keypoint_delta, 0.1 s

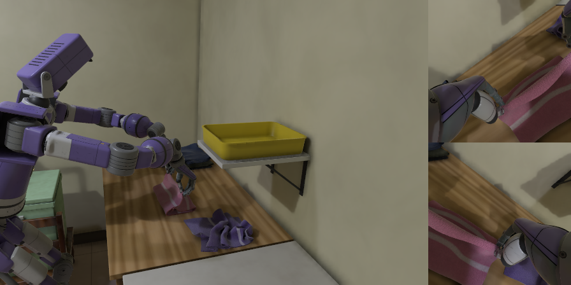R -114 630 1258, -22 97 -9, 91 23 34, 0, tips 18 46 121, 21 60 126, 5 54 124, -13 51 122. L -205 630 1472, -22 97 -8, -91 -23 -34, 0, tips 15 -47 121, 22 -60 127, 2 -55 125, -13 -50 122. Base. Camera 731, 1 30 95, 100 -4 0

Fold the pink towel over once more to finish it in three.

R520522507495498500495499500t503532480i498471486m500490495r500501500 L519522508496498498495499498t506467479i497531485m502512493r500500500
